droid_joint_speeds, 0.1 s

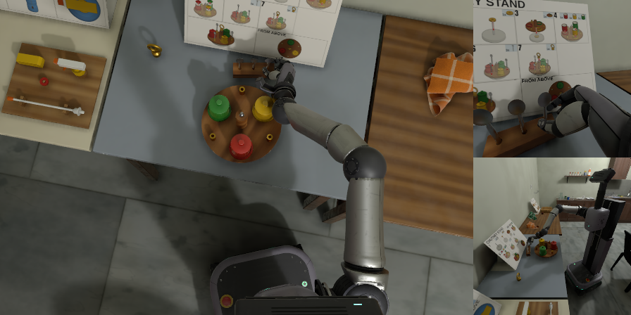R joints 104 18 35 72 38 37 -3, 715 -128 61, 62 41 -67, 55 -84 0, 10, tips 13 23 104, 13 55 105, 5 36 62, -8 34 55. Torso joints 695. Base. Camera 210 71 1411, 19 -4 -98, -21 -98 0

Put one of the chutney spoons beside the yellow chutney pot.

[0.00, -0.01, 0.00, 0.00, 0.01, 0.01, 0.00, 0.88, 0.000, 0.000, 0.000, 0.000, 0.000, 0.000, 0.000, 0.000, 0.000, 0.000, 0.000, 0.000, 0.000, 0.000, 0.000, 0.00]
